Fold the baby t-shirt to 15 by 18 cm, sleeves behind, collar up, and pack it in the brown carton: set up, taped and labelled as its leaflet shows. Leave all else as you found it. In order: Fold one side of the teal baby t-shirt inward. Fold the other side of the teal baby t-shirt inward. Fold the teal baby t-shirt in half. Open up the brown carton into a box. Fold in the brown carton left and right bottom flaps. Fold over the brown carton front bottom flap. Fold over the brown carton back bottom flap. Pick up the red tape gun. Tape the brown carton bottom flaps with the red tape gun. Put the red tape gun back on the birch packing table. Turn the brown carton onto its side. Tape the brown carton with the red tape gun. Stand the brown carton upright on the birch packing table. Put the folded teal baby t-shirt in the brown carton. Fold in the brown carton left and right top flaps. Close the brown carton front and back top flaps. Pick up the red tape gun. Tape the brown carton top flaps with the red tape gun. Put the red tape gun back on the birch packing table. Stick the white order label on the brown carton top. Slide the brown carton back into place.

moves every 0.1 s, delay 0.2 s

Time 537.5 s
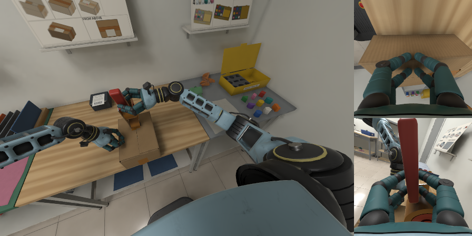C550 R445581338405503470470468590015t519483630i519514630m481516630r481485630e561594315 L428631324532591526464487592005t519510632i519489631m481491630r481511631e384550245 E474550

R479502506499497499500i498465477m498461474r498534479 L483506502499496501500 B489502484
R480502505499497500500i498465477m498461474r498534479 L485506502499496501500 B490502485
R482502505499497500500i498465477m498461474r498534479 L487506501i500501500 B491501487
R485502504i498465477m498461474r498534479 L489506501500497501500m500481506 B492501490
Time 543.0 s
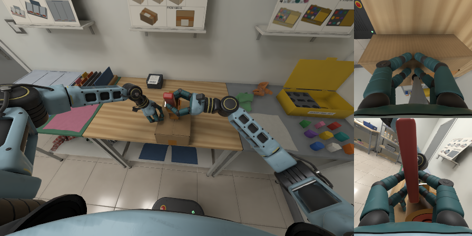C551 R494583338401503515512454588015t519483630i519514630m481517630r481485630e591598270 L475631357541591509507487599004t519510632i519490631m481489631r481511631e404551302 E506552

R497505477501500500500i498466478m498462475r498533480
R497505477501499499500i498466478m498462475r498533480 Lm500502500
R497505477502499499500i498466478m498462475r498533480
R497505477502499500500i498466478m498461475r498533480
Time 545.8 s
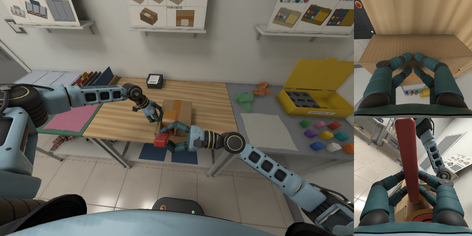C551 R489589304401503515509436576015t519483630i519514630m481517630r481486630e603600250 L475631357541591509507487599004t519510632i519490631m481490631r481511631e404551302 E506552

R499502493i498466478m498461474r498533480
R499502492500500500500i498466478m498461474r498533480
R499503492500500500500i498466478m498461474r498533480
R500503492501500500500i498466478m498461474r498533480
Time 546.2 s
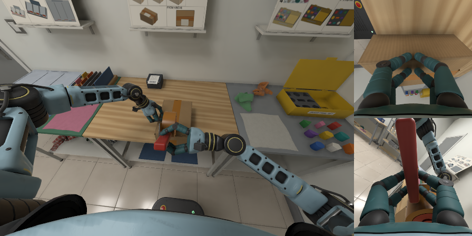C551 R489589302401503514508434575015t519483630i519514630m481517630r481485630e603601249 L475631357541591509507487599004t519510632i519490631m481490631r481511631e404551302 E506552

R500503492502499500500i498466478m498461474r498533480
R500503492503499500500i498466478m498461474r498533480
R499503493505499500500i498466478m498461474r498533480
R499503494507500499500i498466478m498461474r498533480
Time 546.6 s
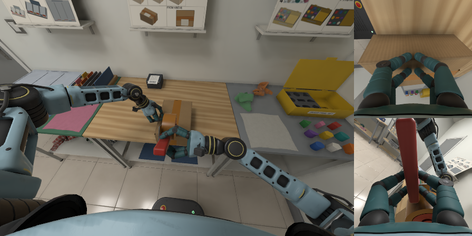C551 R489590300401503514508432573015t519483630i519514630m481517630r481485630e604601247 L475631357541591509507487599004t519510632i519490631m481490631r481511631e404551302 E506552

R500503494509500499500i498466478m498460473r498533480
R500503494509500499500i498466478m498461474r498534480
R500504494508499499500i498466478m498462474r498535479
R500504494506499499500i498466478m498463475r498536479 Lm500501501
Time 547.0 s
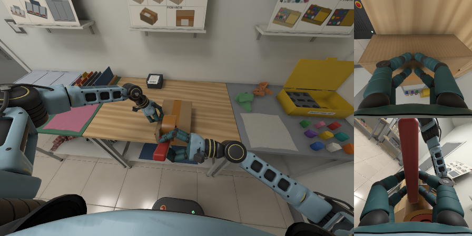C551 R489591297401503514507426567015t519483630i519514630m481515630r481484631e604601245 L475631357541591509507487599004t519510632i519490631m481490631r481511631e404551302 E506552

R500504495505499500500i498466478m498463475r498537478
R500505496505500500500i498466478m498463475r498537478
R500505497506500500500i498466478m498463475r498537478
R500506497506500499500i498466478m498464475r498537477
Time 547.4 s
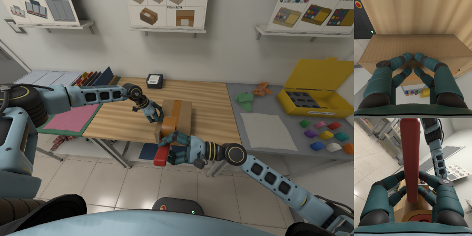C551 R489593296401502513506421561015t519483630i519514630m481514630r481483631e604601243 L475631357541591509507487599004t519510632i519490631m481490631r481511631e404551302 E506552

R500506498505500499500i498466478m498464475r498537477
R499506498i498466478m498464475r498537477
R499506499i498466478m498464475r498537477
R500506500502499500500i498466478m498463475r498537477
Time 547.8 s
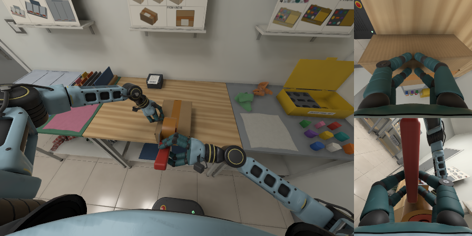C551 R489595295401502513506418557015t519483630i519514630m481515630r481483631e603602241 L475631357541591509507487599004t519510632i519490631m481490631r481511631e404551302 E506552

R500506500i498466478m498463475r498537477
R500506501i498466478m498463475r498536477
R500505501i498466478m498463475r498536478
R500504501i498466478m498463475r498536478
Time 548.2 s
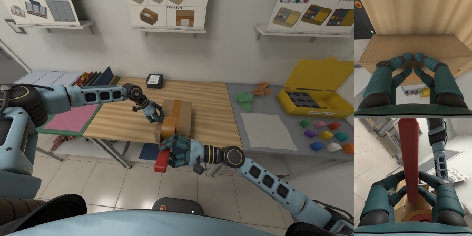C551 R489596295401502513505417555015t519483630i519514630m481515630r481484631e603603240 L475631357541591509507487599004t519510632i519490631m481490631r481511631e404551302 E506552

Ri498466478m498463475r498536478
Rt500525487i498466478m498463475r498535478 Lm500500501
Ri498466478m498463475r498535478
Ri498466478m499463475r498535478
Ri498466478m499463475r498535479
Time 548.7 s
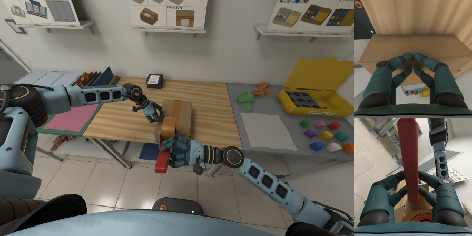C551 R489598295401502512505416554015t519483630i519514630m481516630r481484631e602603239 L475631357541591509507487599004t519510632i519490631m481490631r481511631e404551302 E506552

R500500500i498466478m499463475r498535479
R500500499i498466478m499463475r498535479
R499500497i498466478m499463475r498535479
R499500496i498466479m499463475r498535479
R499499495i498466479m499463475r498535479
R499499495i498466478m499463475r498535479
R499499495i498466478m499463475r498535478
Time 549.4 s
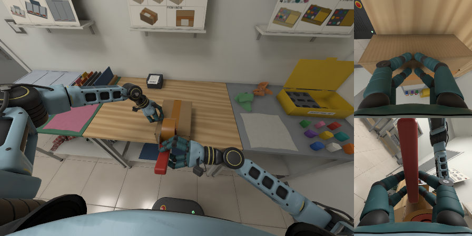C551 R489598294401502513505416554015t519483630i519514630m481516630r481484630e602603239 L475631357541591509507487599004t519510632i519490631m481490631r481511631e404551302 E506552

R499499494i498466478m499463475r498535478 Lm500499500
R499499494i498466478m499463475r498535478
R499499494i498466478m499463475r498535478
R499499495i498466479m499463475r498535479 Lm500500501
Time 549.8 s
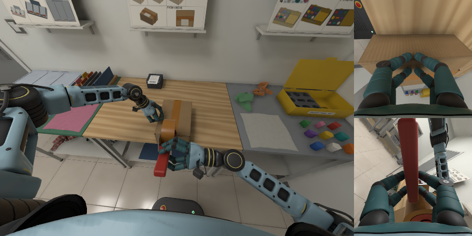C551 R489597292401502513505416555015t519483630i519514630m481516630r481484630e603603238 L475631357541591509507487599004t519510632i519490631m481490631r481511631e404551302 E506552

R499500496i498466479m499462475r498535479
R500500497i498466478m499462474r498535478
Ri498466478m499463475r498536478
Ri499466478m499464476r498538477
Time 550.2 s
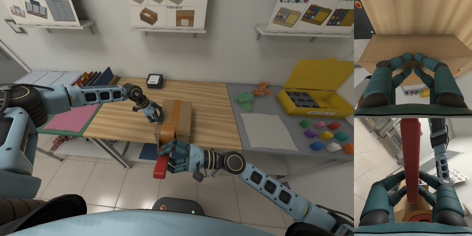C551 R489597290401502513505417556015t519483630i519514630m481514630r481483631e603603237 L475631357541591509507487599004t519510632i519490631m481490631r481511631e404551302 E506552

Ri499466478m499464476r499538477
Ri499465478m499464476r499538477
Ri499465478m499464476r499538477 Lm500500502
Ri499465478m499464476r499538477
R499499500i499465478m499464476r499538477
Ri499465478m499464476r499538477
R500500500502501500500i499465478m499464476r499538477
R500501501i499465478m499464476r499538477
R500503501503500499500i499465478m499464476r499538477 Lm500500501
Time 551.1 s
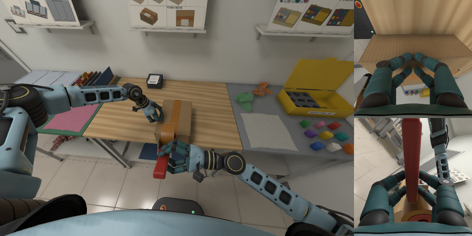C551 R489597290401502512506417556015t519483630i519514630m481514630r481483631e603603237 L475631357541591509507487599004t519510632i519490631m481490631r481511631e404551302 E506552

R500503502503500499500i499465478m499464476r499538477
R500503502504500499500t500524488i499465478m499464476r499538477
R501503503504500500500i499466478m499465476r499538476
R501503503504500500500i499466478m499465476r499538476 Lm500497501
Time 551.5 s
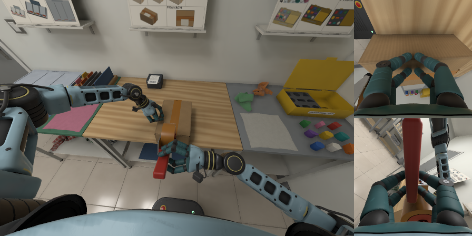C551 R489598290401502513505416555015t519483630i519514630m481514630r481483631e603603237 L475631357541591509507487599004t519510632i519490631m481491631r481511631e404551302 E506552

R501503503504500500500
R500502503 Lm500495502
R500502503 Li500499500m500493502
R500502503i499465478m499466477r499539476
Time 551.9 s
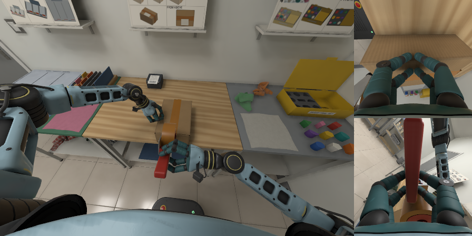C551 R489599291401502513505415552015t520483630i519515630m481513630r481482631e603603236 L475631357541591509507487599004t519510632i519490631m481494630r481511631e404551301 E506552

R500502503 Lm500492503
R500503503 Lm500491503
R500503503 Lm500490504
R500503502
